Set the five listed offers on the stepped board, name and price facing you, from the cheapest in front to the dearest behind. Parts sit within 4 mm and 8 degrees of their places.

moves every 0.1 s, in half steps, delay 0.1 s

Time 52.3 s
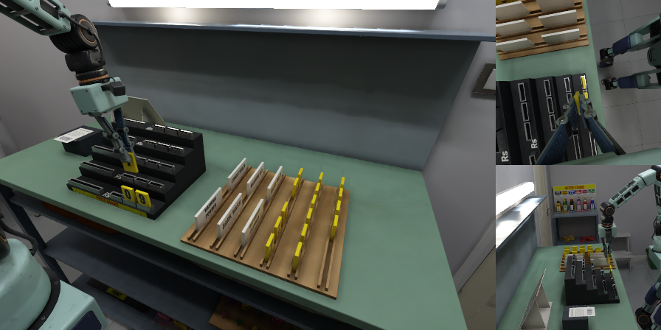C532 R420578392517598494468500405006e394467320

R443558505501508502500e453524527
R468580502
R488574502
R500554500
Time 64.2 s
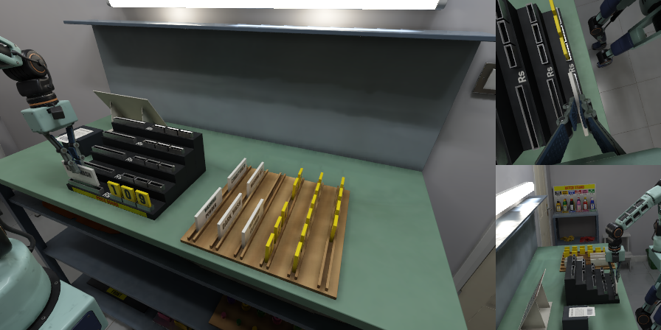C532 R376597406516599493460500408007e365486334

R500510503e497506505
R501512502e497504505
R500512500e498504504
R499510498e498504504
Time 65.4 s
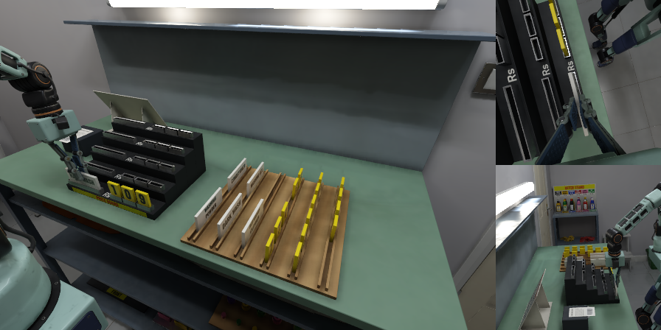C532 R376603407515599493460500408007e363489336

hold
R500500500
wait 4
R500500500500500500523
hold
hold
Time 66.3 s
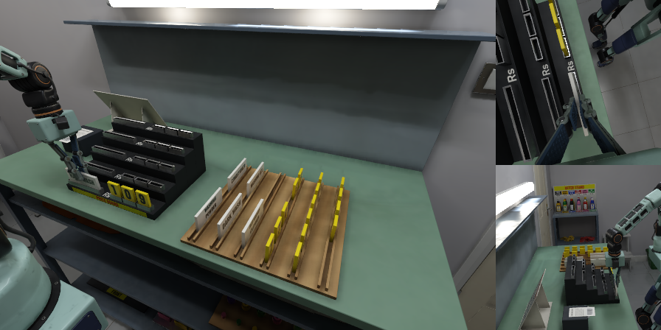C532 R376603407515599493460500408008e363489336

hold
hold
hold
R500492500
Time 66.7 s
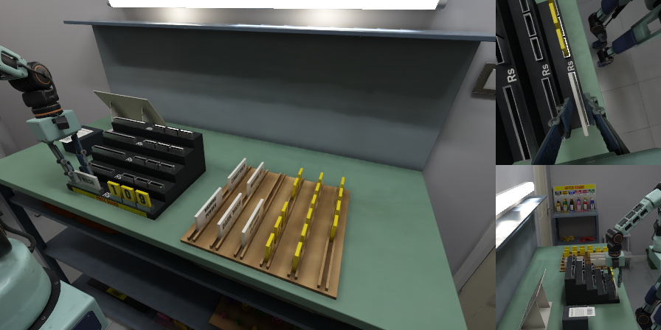C532 R376603407515599493460500408030e363489336

R500476500
R509462498500498500500
R529454495498494501500
R557458491498486501500
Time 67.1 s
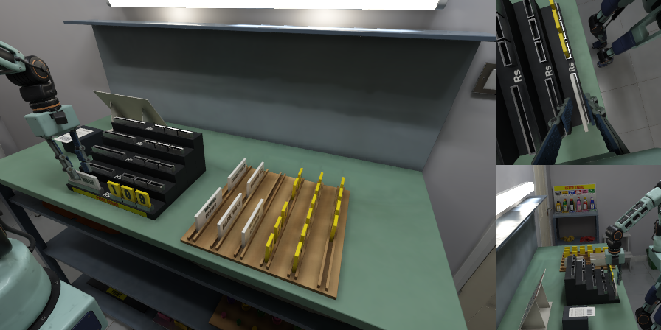C532 R377599407515599493461500408030e365486334

R584466487500478500500
R602474483500472500500
R606480482500472500500
R604486484500472500500
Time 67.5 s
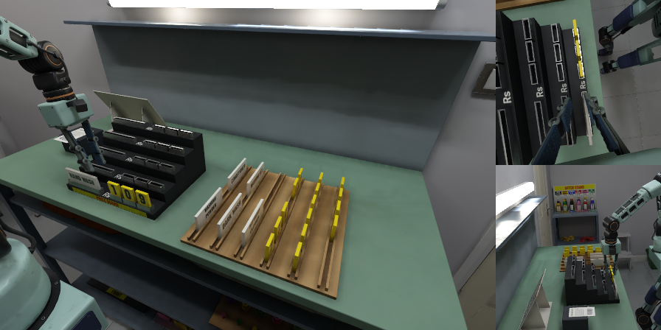C532 R394591404516599496475500403030e375478331

R606488482499470498500
R606490482499470498500
R607494484499470498500
R607496484500470500500
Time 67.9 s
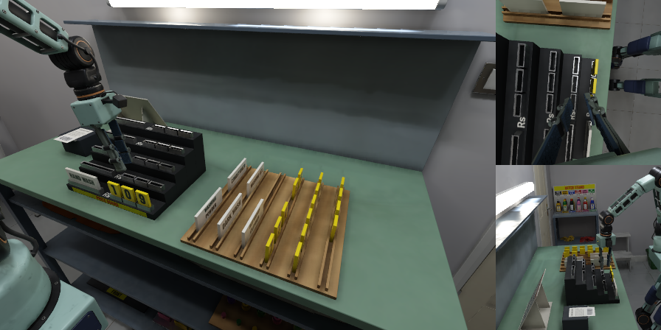C532 R417588400516599499497499400030e388472329

R604496484500472500500
R608496481499472498500
R606498482499470498500
R606498485502470499500
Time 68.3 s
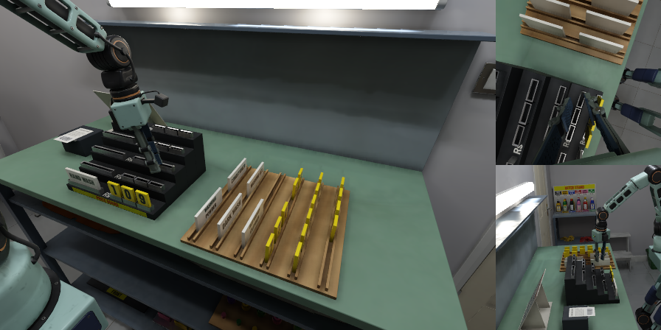C532 R441587396516599502519499402030e399469328

R607498484502470499500
R606500482500470500500
R606502485500470500500
R607502484500470497500
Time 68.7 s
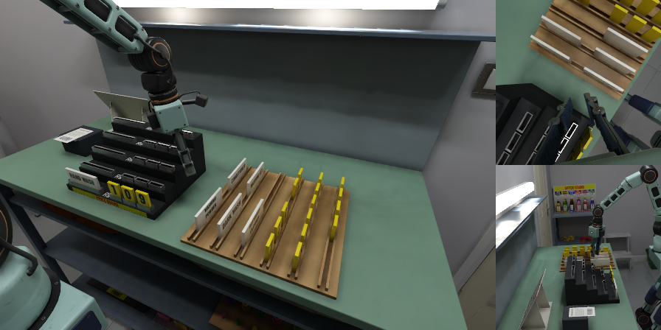C532 R465587392515599506541499409030e410468330

R607500484500470497500e546512522
R606502482500470500500
R604504484500470500500
R607504484502470499500
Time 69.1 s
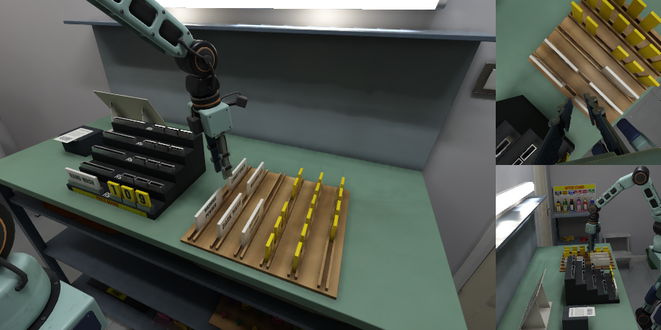C532 R488588388514599509561498421030e421471335

R607504484502472499500
R608506481502472499500
R608506481502470499500
R606508482502470499500
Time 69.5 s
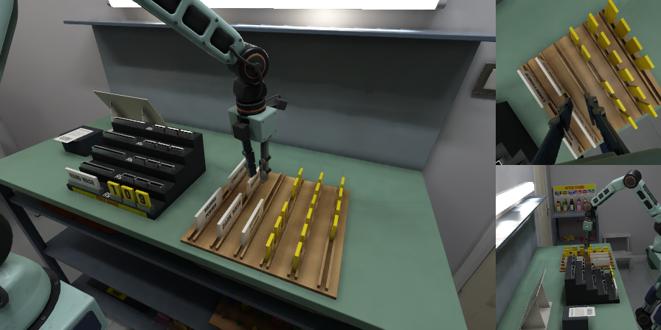C532 R512589384512599511577498436030e437476339

R604510484500470497500
R604512484500474497500
R599516483502478499500
R578518486503484498500
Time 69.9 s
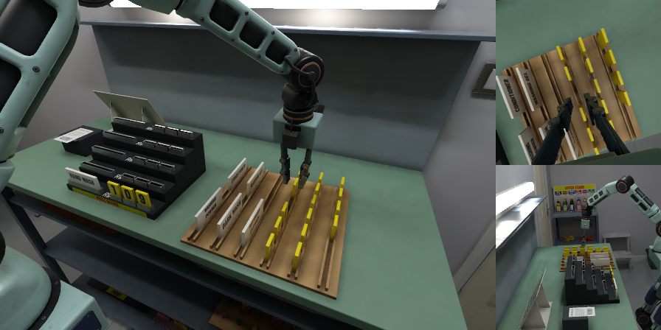C532 R536591380509599513589498454030e455485340

R548518493
R519512498
R506506501
hold
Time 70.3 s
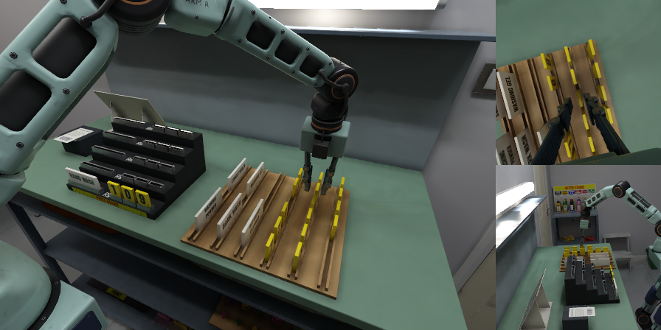C532 R547595378509599515592498461030e465492340

hold
hold
R499516498
R499532498
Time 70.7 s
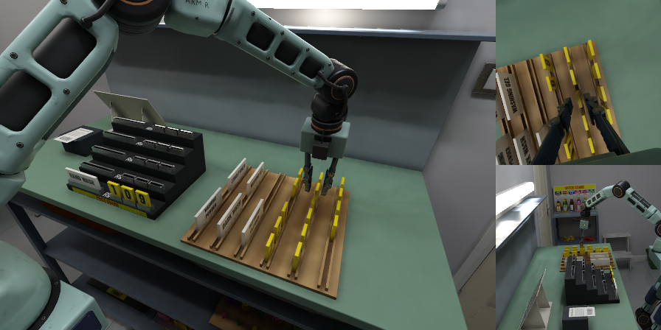C532 R548595378509598515592498461030e465492340

R500544500e508518514
R500546500
R500536500
R499524498
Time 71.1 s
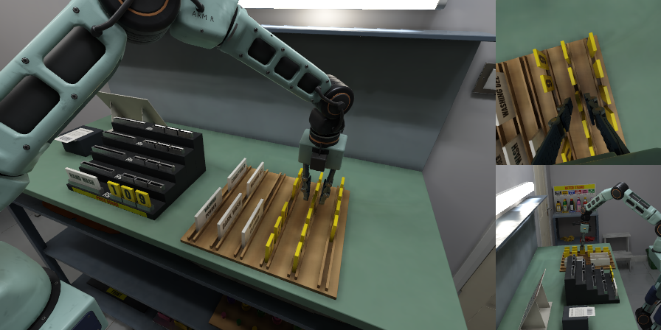C532 R547603378509598515592497461030e466495342

R500510500500500500500
R498504501
hold
R500500500500500500470
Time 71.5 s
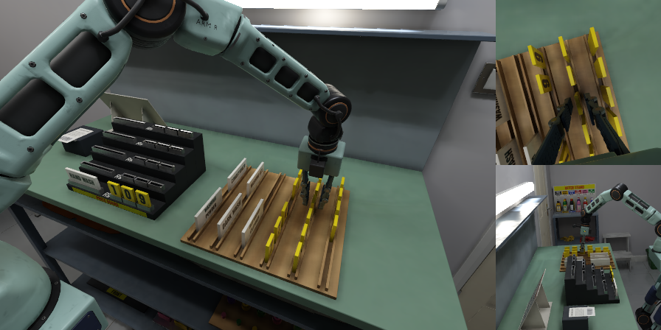C532 R547607378509598515592497461030e467497342

hold
hold
hold
hold
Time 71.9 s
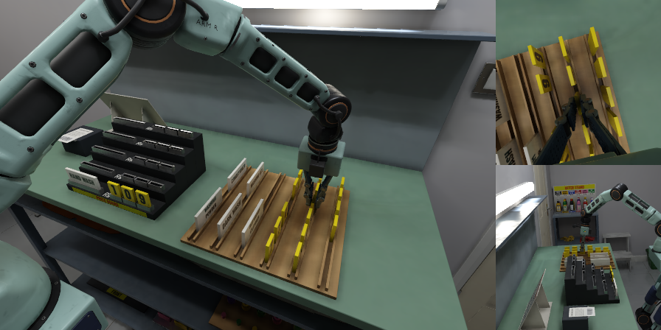C532 R547607378509598515592497461007e467497342

hold
R500496500
R500482500
R497462500
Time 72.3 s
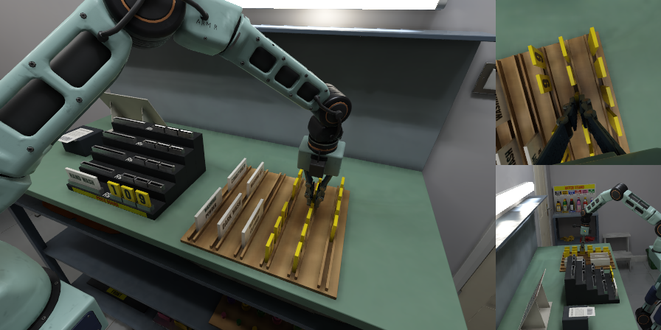C532 R547606378509598515592498461006e467497342

R486438501500508500500
R470424504498516501500
R448428508498526501500
R430438512498532501500
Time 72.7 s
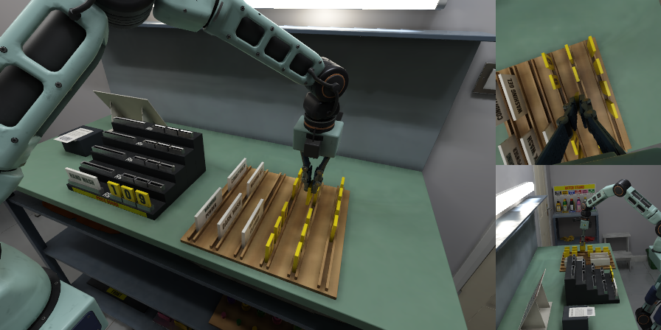C532 R543592378510598514588497453006e461490341

R420446512498536501500
R416454513498536501500
R412464514498536501500
R409468514498536501500e421468491
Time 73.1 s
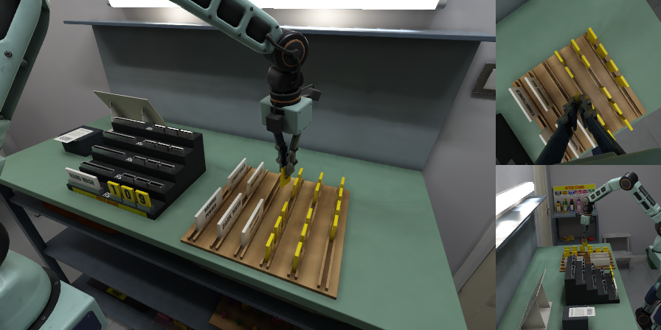C532 R525581381514598511572498431006e444479339

R409470514498536501500e424472488
R407474515498536501500
R407478515498536501500
R404480515500538503500
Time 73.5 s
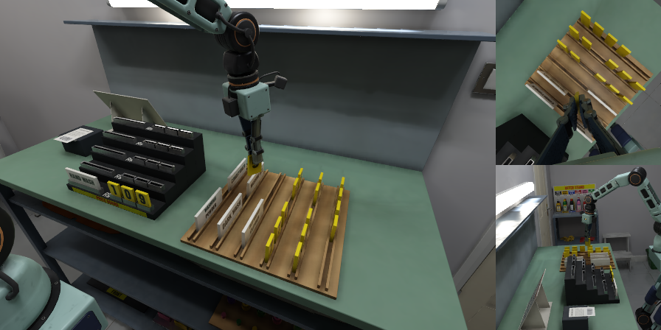C532 R505575385516598508551498414006e427472335

R404482515500538503500
R404484515498536501500
R406488513500536500500
R404492515500538500500
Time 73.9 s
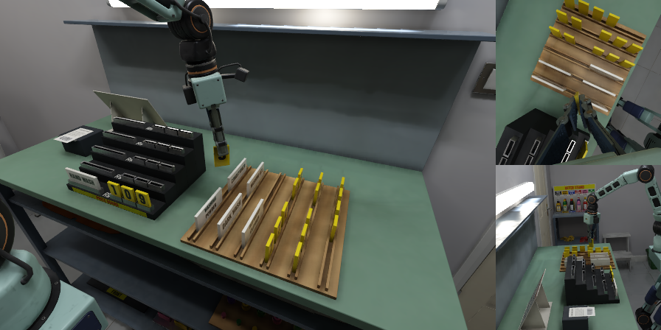C532 R483571388517598503525499403006e416468328

R404496515498536501500e462496487
R403500516498536501500
R404506515500538500500
R406512513500538500500
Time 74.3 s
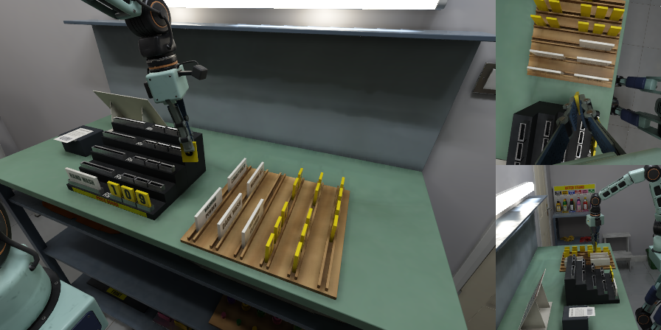C532 R462570391518598499498499400006e408466324

R409524514501536502500
R412536514501536502500
R426552510500534500500
R445564508500528500500
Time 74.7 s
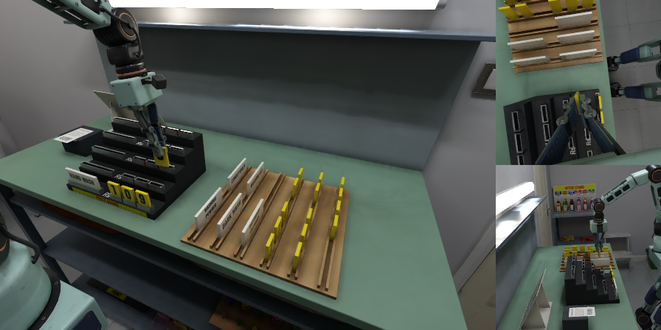C532 R442577394517598494470500404006e400468325

R468560505501516502500
R487546503501506502500
R497524500
hold
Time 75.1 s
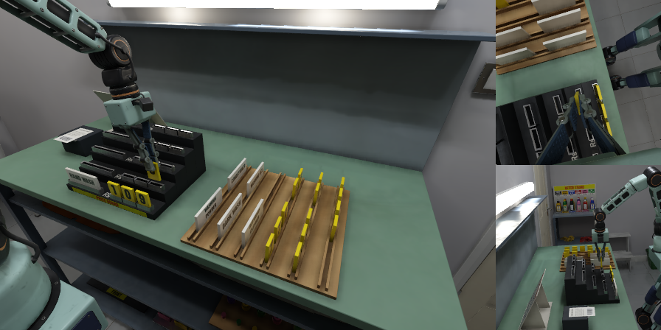C532 R436588395516598492460499408006e394472333

R500500500
hold
hold
R502504499
R502508499
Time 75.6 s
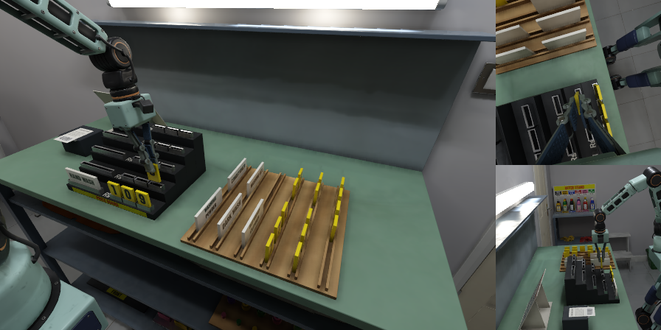C532 R436589395516598493460500408006e394472333

R502510499
R502510499e492506506
R502512499
R500512500
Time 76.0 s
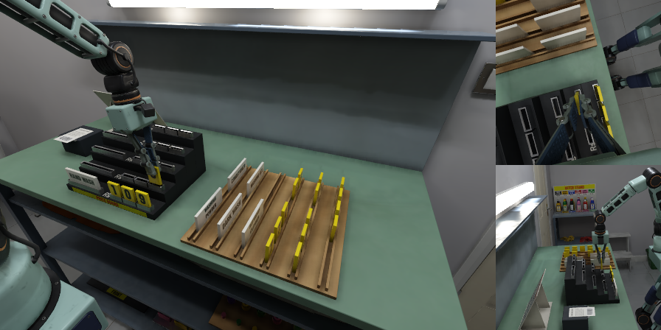C532 R436591395516598493460500408006e393473334

R500512500
R500510500
R500510500
R500512500
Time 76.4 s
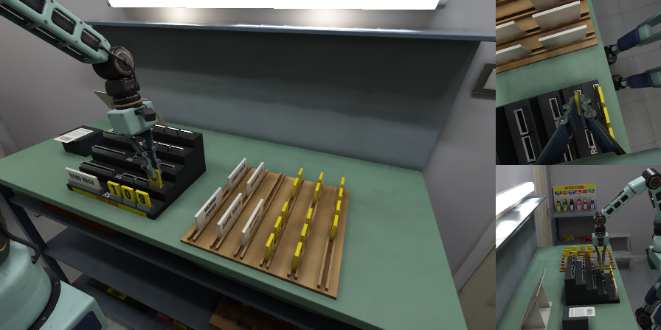C532 R436594395516598493460500408006e393474336

R500512500
hold
hold
hold
R500500500500500500523
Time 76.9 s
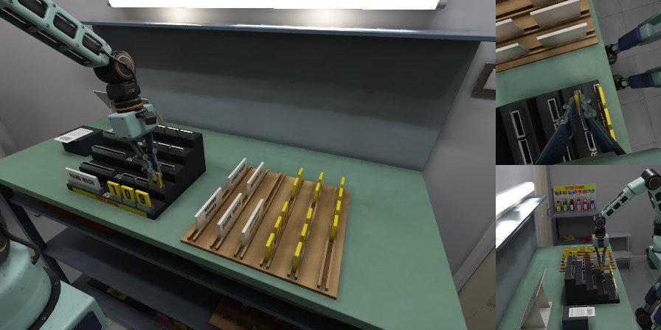C532 R436595395516598493460500408006e392475337

hold
hold
hold
hold
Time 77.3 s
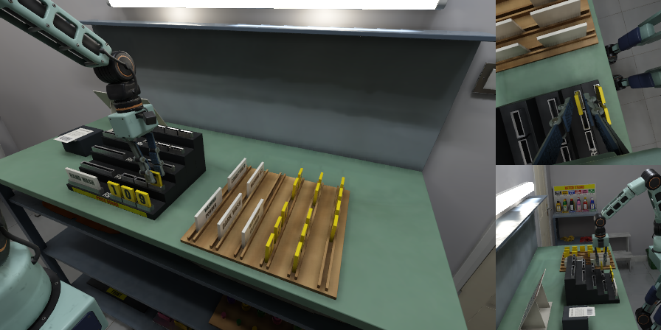C532 R436595395516598493460500408030e392475337

hold
R500492500
R500472500
R508452501500496500500
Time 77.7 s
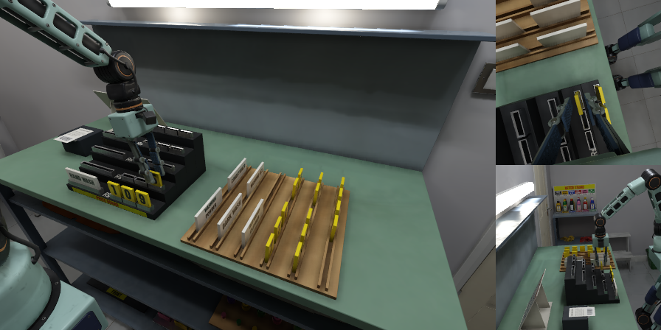C532 R436595395516598493460500408030e392474337

R528440500499490498500
R554442503498482497500
R582454504499472496500
R599470503498466494500
